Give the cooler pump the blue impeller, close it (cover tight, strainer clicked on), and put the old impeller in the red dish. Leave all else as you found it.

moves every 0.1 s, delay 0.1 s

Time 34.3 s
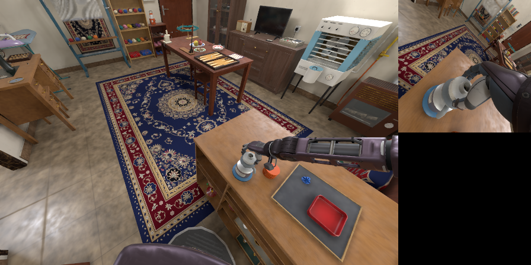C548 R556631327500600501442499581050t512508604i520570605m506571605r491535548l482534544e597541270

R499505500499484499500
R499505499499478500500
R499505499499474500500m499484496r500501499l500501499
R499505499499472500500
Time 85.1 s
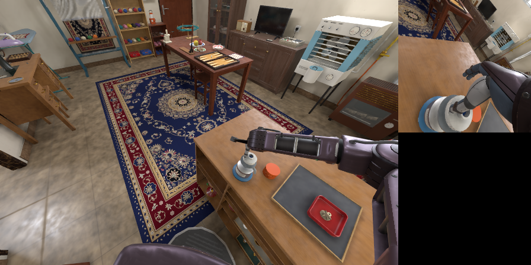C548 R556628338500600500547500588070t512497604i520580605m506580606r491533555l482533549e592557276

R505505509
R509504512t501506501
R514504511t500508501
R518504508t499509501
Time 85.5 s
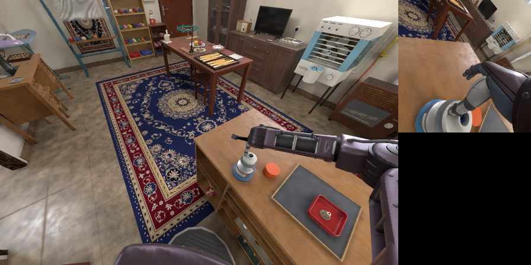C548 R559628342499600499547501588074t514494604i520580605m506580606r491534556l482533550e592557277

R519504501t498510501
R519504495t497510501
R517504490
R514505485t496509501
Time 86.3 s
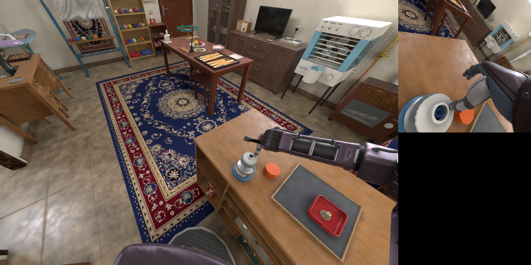C548 R568628336499600500548501588064t515503605i520580605m506580606r491534556l482533550e600557269

R487507485t495501500e499502501
R483507490t496498500e496499506
R481507496t498496500
R481507501t501494500
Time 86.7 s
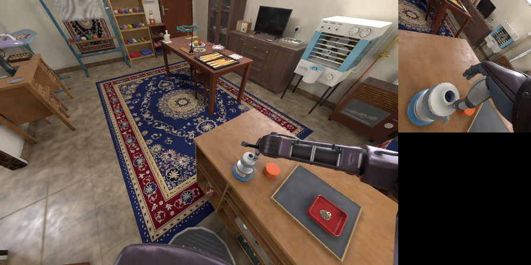C548 R563627332499600500547500588062t508505605i520580605m506580606r491534556l482533550e598555271

R483507507t503495500
R485506512t506496500
R490505516t509498500
R495504518t510501501
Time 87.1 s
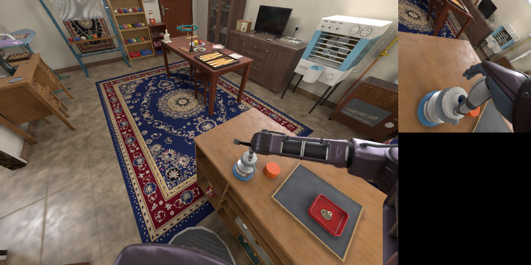C548 R557627335500600499547501588071t505496603i520580605m506580606r491534556l482533550e593556276

R502504518t510504501
R508504516t509506501
R513504512t508508501
R516504508t506508501
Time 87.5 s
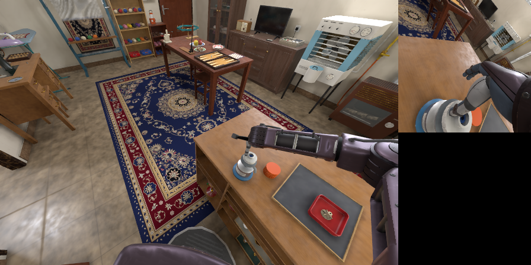C548 R558627342500600499547501588073t513495604i520580605m506580606r491534556l482533550e592557277

R518504503t504508501
R519504497t502509501
R517504491t499509501
R514505486t496510501
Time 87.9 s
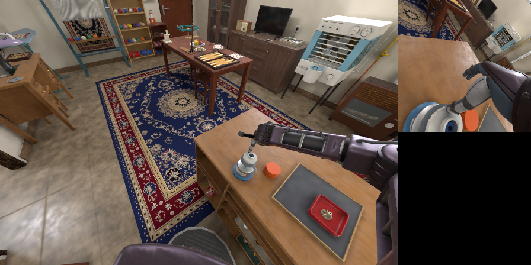C548 R565627342499600499547501588071t520496604i520580605m506580606r491534556l482533550e596556273

R509505483t494509501
R504505480t493508501
R498505480t493506501
R494505482t493504500
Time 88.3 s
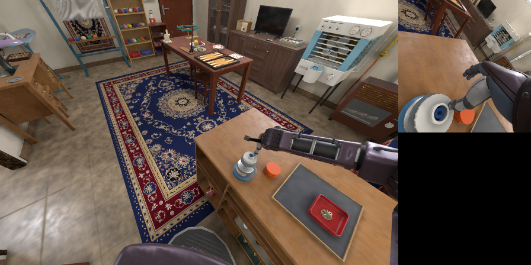C548 R568627336499600500547501588065t517503605i520580605m506580606r491534556l482533550e600556268

R494501488t494502500
R495497493500499499500t494498500
R488496492500496499500t495496500
R478495489501491499500t499495500
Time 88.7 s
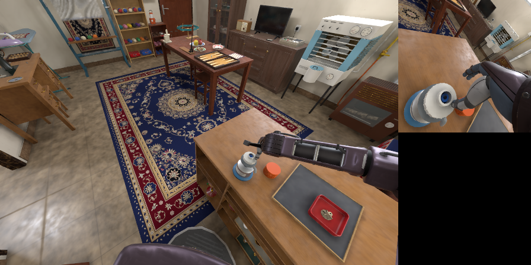C548 R565627331500600499547501588062t510505605i520580605m506580606r491534556l482533550e600556267

R475498487501486500500t502495500e501496499
R478501489500481500500m500501500
R487501493500472500500t502499500m500500499r500500499
R494501497500462500500t501501500i500498500m500497500r501500500
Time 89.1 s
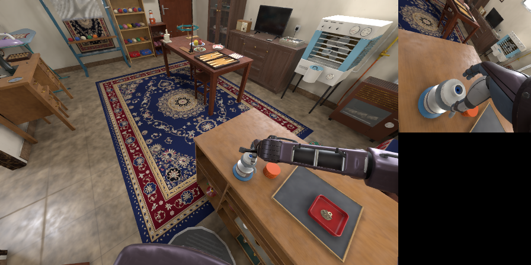C548 R557627327500600500526500597068t511500605i520580605m506580606r491534556l482533550e602555266

R499500499499453500500t501499500i500499500m500499500r500500499
R499500499499450500500t501499500
R499498500500463501500m500499500r499500500e494468506
R499498501501479501500i500499500
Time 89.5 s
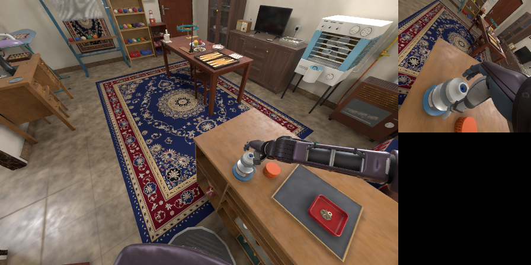C548 R556627327501600499464501593067t512499605i520579605m506579606r492534555l482533550e603547264

R499499501501488500500r500500499l500500499
R499500499500490500500
R500499499499490500500
R499499499499489500500l501500500e485479513
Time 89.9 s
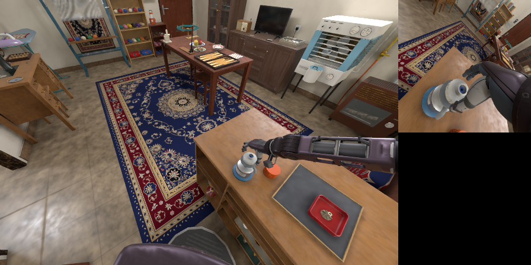C548 R556627327500600500447500585066t513499605i520578605m506578605r491533554l482533549e598539268

R499499501500490499500
R498500501501490500500
R499500500501490500500
R500500498500489500500
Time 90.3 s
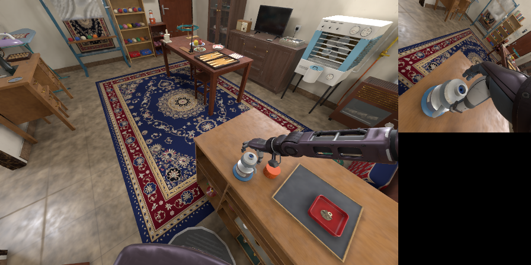C548 R556627327500600500436500577066t513499605i520578605m506578605r491533554l482533549e600542266

R499499499500482499500e514538486
R498500499499471499500
R500500499500462500500e502545496
R499499499500458501500
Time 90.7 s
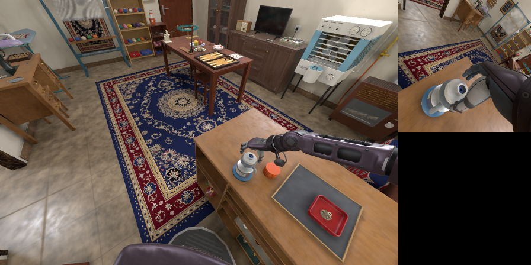C548 R556627327501600499416501554066t513499605i520578605m506578605r491533554l482533549e603557263

R499499499500458501500
R498499500500471500500
R498500500501487500500
hold
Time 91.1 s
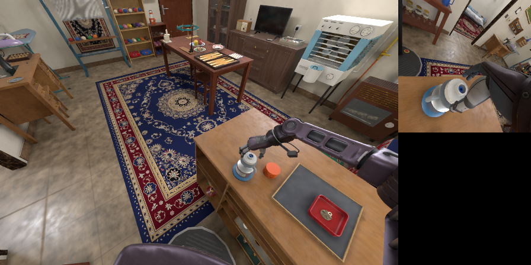C548 R556627327500600500400500510066t513499605i520578605m506578605r491533554l482533549e599563268

hold
R499499499
R499501500t500507501i500497501m500497500
R499506499t501520500i499491501m500491499r500501498l500500498
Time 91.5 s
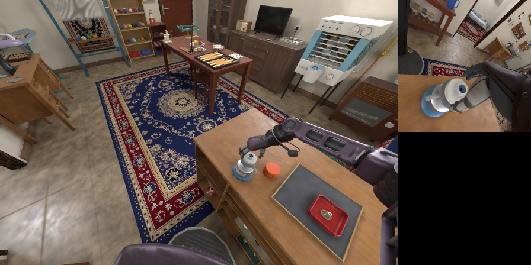C548 R556627327500600500400500509066t513499605i520578605m506578605r491533554l482533549e599563268

R500510499t500501499i500496500m500495500r500500502l500500501
R500508499t500497499i500499499m500495500r500500502
R498506499i500504499m500499500
R499503499t501519499i499492500m500488498r500500499l500500499
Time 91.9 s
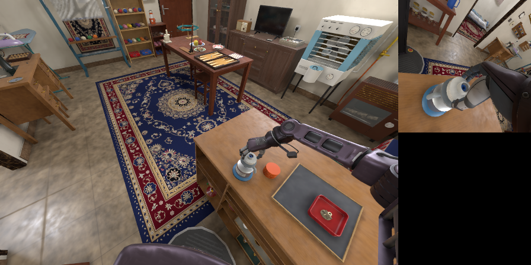C548 R557630327500600500400500509056t513504605i520573605m505572605r492534555l482533550e599565268

Rt503541491i499480499m499479495r500500497l500500498
Rt505553481i498473496m499473491l501500498
R499501499500503500500m499472490r500500498l501501498
R499503499500508500500t506552477i498472493m500469489r500500498l501501498e503497497
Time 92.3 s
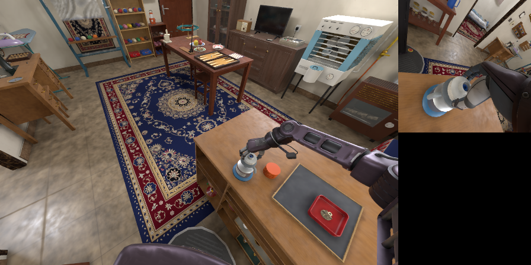C548 R557630327500600500400500509050t513508605i519571606m505571605r492534553l482533548e599565268

R499504499500515500500r500500498
R499505499500522499500r500500498l500500498
R499505498499526500500r500500498l500500498
R499506498499527500500
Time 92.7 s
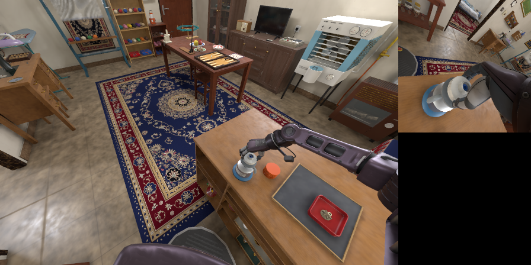C548 R557631327500600501405500532049t511508605i521570605m507570605r492534551l482534546e602563264

R500507499500528500500i497474494r500501498l500500498e506487494
R500507499500528499500e504480497
R500508499499528499500e501478501
R500508498499527500500t510552477r500501499l500501499
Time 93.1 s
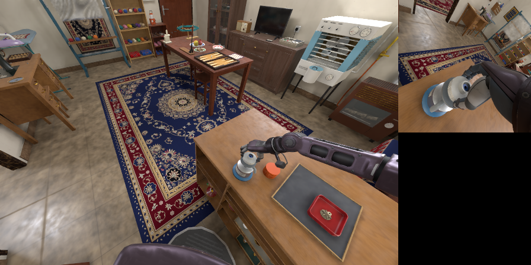C548 R557631328501600501424500565049t510508605i521569605m508570605r492534548l482534544e604555263

R500508498499526501500
R499508498499526501500
R499507498499528500500t507552478m497471490r500501499e508533485
R499507498499529500500e505535488
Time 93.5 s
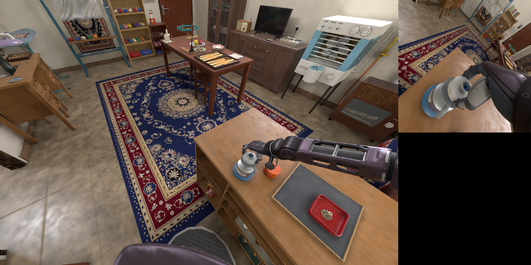C548 R557630327500600501452499588049t511508604i521570605m508570605r492535548l482535543e605555261

R500507498499529500500
R500507499500528499500
R501507499500529500500
R501507499499529500500
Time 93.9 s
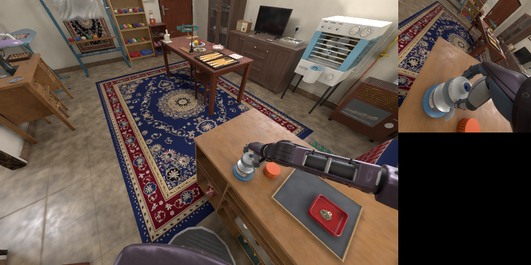C548 R557631327500600501488499599049t506508604i522569605m508571605r492536547l482535543e605565260

R501507499499528500500
R501507499499528500500t515551478m496470490e490511512
R501507499499526500500
R502506498499520499500
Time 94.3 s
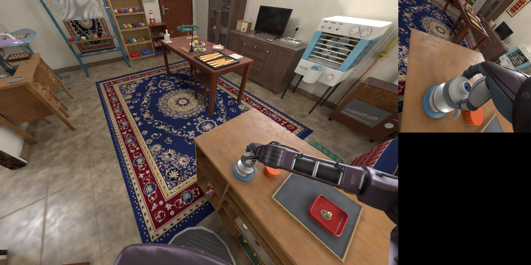C548 R557631327500600501525499597048t502509603i523568605m508571605r492536547l482535543e602569264

R500500500500493500500t521551478i495475494m496469489
hold
hold
hold
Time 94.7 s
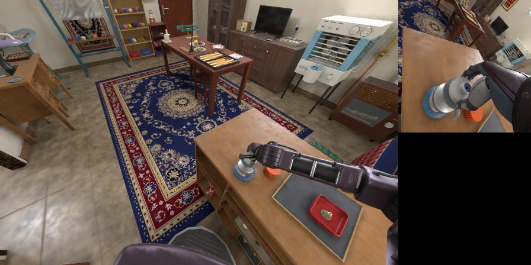C548 R556631327500600502522498598049t507508604i521569605m504570605r492536547l482535543e602568262

hold
hold
Rt513553477i497473494m501472490
hold
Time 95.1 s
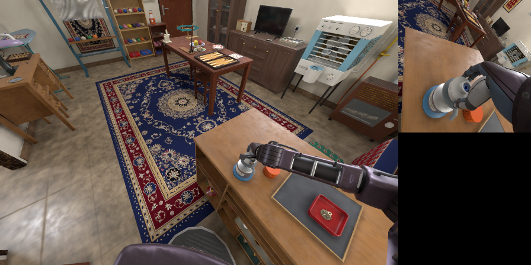C548 R557631327500600501522499598049t511508604i520569605m503569605r492536547l482535543e602568262

R499500500500500500500
hold
hold
Rt507553477
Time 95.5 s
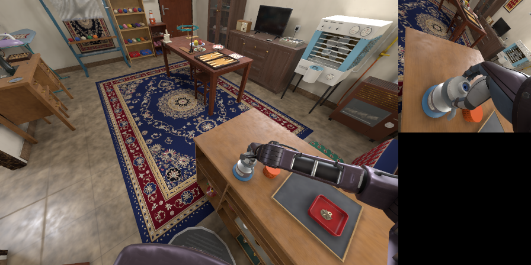C548 R557631327500600501521499598049t514507605i520570605m505569605r492536547l482535543e602568262

R499500500500500500500
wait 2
Rt506553477
hold
R498500500500498500500t502530494i498486498m500485496
R497501501499492499500t501500500i500499500m500499500
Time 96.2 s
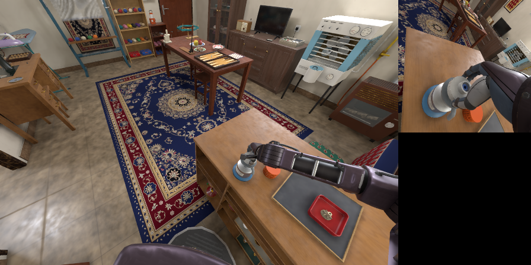C548 R557631327499600501520499598050t513507605i520570605m505569605r492536547l482535543e603568262

R497501501499488499500t500498500i500502500m500502500
R497500501500490500500t500497499i501504500m500504500
R497498500500494500500t499490498i500510500m501510500r500500501l500500501
R498497500t499480497i500516500m501520500r500497503l501498502
